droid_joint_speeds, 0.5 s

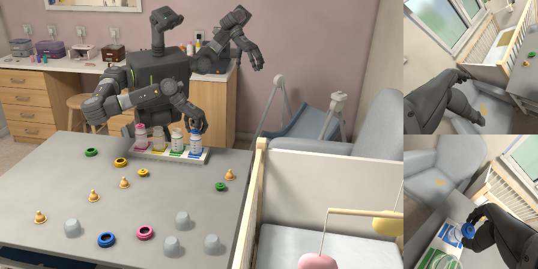R joints 95 32 -74 112 73 -71 31, 474 -3 136, 1 0 -100, 64 77 1, 37, tips 16 18 124, 24 70 126, 7 69 126, -10 41 63, -21 39 57. L joints 20 129 27 125 103 -67 62, 401 289 346, 17 4 -98, -96 -20 -17, 96, tips 15 12 123, 21 -106 124, 4 -106 125, -13 -107 122, -28 -104 102. Torso joints 184. Base. Camera 1711 -570 848, -79 38 -47, 44 90 -2

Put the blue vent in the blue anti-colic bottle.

[0.00, 0.00, 0.00, 0.00, 0.00, 0.00, 0.00, 0.56, 0.000, -0.014, 0.002, 0.000, 0.008, 0.000, 0.000, 0.011, 0.002, 0.000, 0.000, 0.000, 0.000, 0.000, 0.000, 0.00, 0.00, 0.00, 0.00, 0.00, 0.00, 0.00, 0.00, 0.000, 0.000, 0.000, 0.000, 0.000, 0.000, 0.000, 0.000, 0.000, 0.000, 0.000, 0.000, 0.000, 0.000, 0.000, 0.000, 0.000, 0.000, 0.000]
